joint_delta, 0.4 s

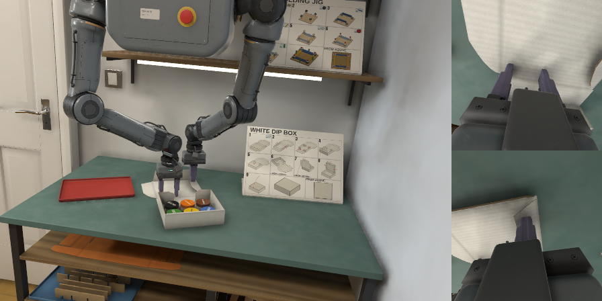R joints 14 -6 -37 54 -9 -68 20, 400 6 26, 0 0 -100, 44 -90 0, 0. L joints -13 7 -38 83 5 -69 60, 245 68 14, 0 0 -100, 44 -90 0, 50. Torso joints 675. Base. Camera -992 -278 603, 95 10 -30, 13 -99 8

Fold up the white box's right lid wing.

R507493498472503518498502 L502498501488499510500500 B500500500
